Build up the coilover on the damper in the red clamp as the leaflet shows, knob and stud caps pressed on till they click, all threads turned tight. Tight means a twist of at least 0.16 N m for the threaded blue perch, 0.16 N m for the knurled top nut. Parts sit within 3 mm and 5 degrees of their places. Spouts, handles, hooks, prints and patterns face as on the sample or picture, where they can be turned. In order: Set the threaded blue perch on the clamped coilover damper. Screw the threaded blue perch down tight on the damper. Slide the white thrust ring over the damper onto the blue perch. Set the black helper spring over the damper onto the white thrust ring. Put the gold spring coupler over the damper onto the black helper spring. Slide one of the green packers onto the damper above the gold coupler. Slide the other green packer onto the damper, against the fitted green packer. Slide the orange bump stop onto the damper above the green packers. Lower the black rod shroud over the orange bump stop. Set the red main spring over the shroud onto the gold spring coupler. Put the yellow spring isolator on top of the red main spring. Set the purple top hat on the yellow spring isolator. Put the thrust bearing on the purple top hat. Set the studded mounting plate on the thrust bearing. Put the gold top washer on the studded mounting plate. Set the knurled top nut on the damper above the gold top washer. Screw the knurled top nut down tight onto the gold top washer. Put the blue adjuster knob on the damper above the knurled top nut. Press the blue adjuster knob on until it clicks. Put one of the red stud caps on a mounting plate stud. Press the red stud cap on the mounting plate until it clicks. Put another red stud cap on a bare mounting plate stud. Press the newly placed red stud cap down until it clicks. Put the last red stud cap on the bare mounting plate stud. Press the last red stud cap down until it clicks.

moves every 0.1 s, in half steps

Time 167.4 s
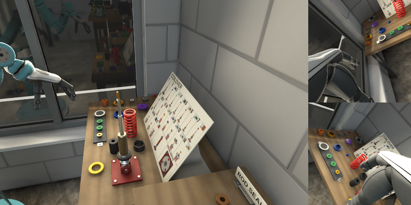C531 R410590405500600500579500561096t515488623i521606624m504606625e363589343 L332594461500600500420500439096t515512623i521394624m504394625e261595440

hold
Lm500502500
Li498500500m500519499
Li496500500m500544485
Li495500500m501555462
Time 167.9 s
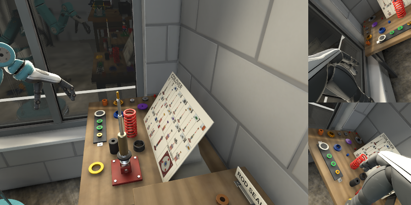C531 R410590405500600500579500561096t515488623i521606624m504606625e363589343 L332594461500600500420500439086t515512623i518395624m504428617e261595440

Lm502541456
Li498500500m502517469
hold
Lm500501494
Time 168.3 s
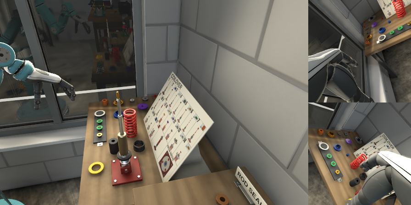C531 R410590405500600500579500561096t515488623i521606624m504606625e363589343 L332594461500600500420500439072t515512623i516395624m506456578e261595440

Lm500500496
Rm500498500 Lm500500497
Ri498500500m500481499
Ri496500500m500456485
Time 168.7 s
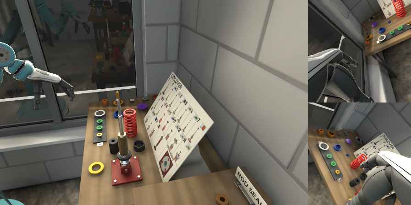C531 R410590405500600500579500561096t515488623i521606624m504601625e363589343 L332594461500600500420500439072t515512623i516394624m506456575e261595440

Ri495500500m501445462
Rm502459456
Ri498500500m502483469
Rm501496487
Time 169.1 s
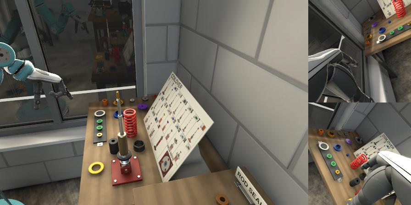C531 R410590405500600500579500561071t515488623i516604624m506544581e363589343 L332594461500600500420500439072t515512623i516394624m506456575e261595440

Rm500499494
Rm500500495
R499506492502500502500e500502484 L499506508502502502500e492498515
R498518478507500505500e499506458 L498516522506506503500e476492539
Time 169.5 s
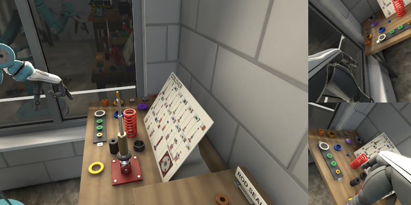C531 R410591403499600501579500561072t515488623i516605624m506544574e363589342 L332595463499600501420500440072t515512623i516394624m506456575e260595441

R492518463511502509500e492510445 L496524537509510507500e467488546
R484508451513506511500 L495532547511512509500e466488540
R485498453513506509500 L501526546507510505500
R486490465509506507500 L508512535500504500500
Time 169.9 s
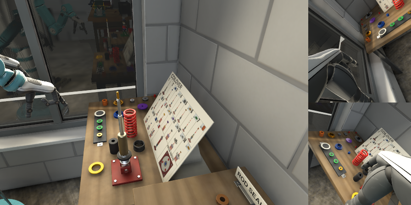C531 R407592395493599511581499558072t515488623i516605624m506544574e359591331 L332600472495600507416499446072t515512623i516394624m506456575e254592449

R490490481 L510502521498502496500
hold
hold
L500498500
hold
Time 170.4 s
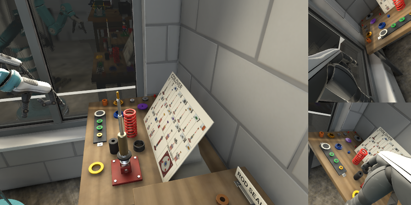C531 R406591393492599511582500557072t515488623i516605624m506544574e358591330 L333600473496600506415500447072t515512623i516394624m506456575e254592450

B501500499
B506500493
B515501483
B525501471
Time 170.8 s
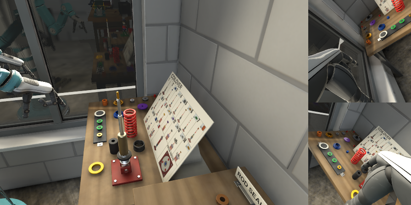C531 R407590392493599512583500556072t515488623i516605624m506544574e360591330 L336600474497600506415501448072t515512623i516394624m506456575e259592453

B534500460
B543500451
B550500443
L502502502 B556500436
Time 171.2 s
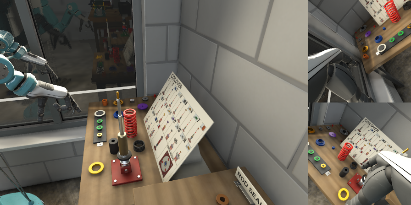C531 R425591384494599513591500542072t515488623i516605624m506544574e368591331 L367600476498600507408500462072t515512623i516394624m506456575e286592467

B560499430
B563499426
R502500498 B565499425
B565499425
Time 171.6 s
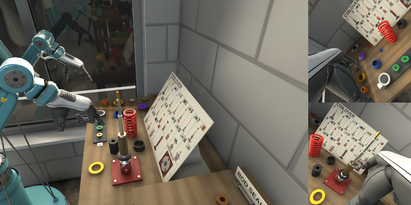C531 R448591368497599514598500521072t515488623i516605624m506544574e380591329 L412600471499600507401500484072t515512623i516394624m506456575e331592480

B564498426
B561499430
B556499435
B550500442
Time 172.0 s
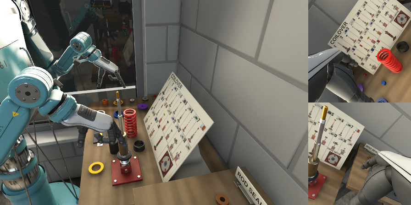C531 R465591350500599514600500501072t515488623i516605624m506544574e392591324 L450600458500600507400500503072t515512623i516394624m506456575e377592482

B543500450
B534500459
B526500470
B516501481
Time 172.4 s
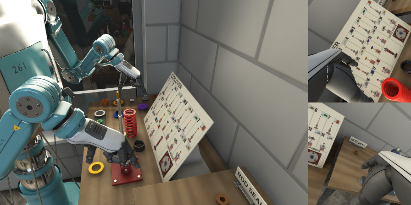C531 R475591335502599514599500487072t515488623i516605624m506544574e398591320 L475600443501600507402500518072t515512623i516394624m506456575e403592479

B507501492
hold
hold
hold
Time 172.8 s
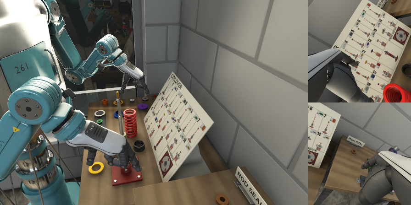C531 R475591332502599514599500484072t515488623i516605624m506544574e398591320 L479600441502600507402500520072t515512623i516394624m506456575e406592478

hold
hold
R500510500e499508494 L500510500e500510500
R500528500e501524488 L500528500e500528498
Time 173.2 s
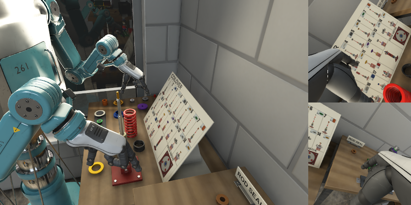C531 R476591332502599514599500484072t515488623i516605624m506544574e398592319 L479600441502600507402500520072t515512623i516394624m506456575e406593478

R500544500e502540486 L500542500e502542498
R502546500e504544485 L500546500e504548498
R500536500e506540485 L500538500e504544498
R500520500e504524485 L500522500e504528496
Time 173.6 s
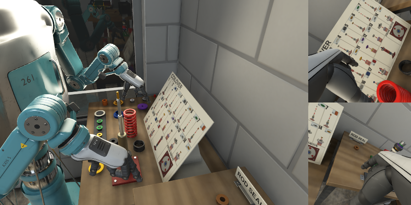C531 R476600332502599514599500484072t515488623i516605624m506544574e398601316 L479610441502600507402500520072t515512623i516394624m506456575e406602478

Re501506490
hold
hold
hold
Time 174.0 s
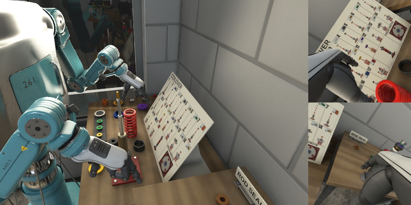C531 R476601332502599514599500485072t515488623i516605624m506544574e399601315 L479610441502600507402500520072t515512623i516394624m506456575e406603478

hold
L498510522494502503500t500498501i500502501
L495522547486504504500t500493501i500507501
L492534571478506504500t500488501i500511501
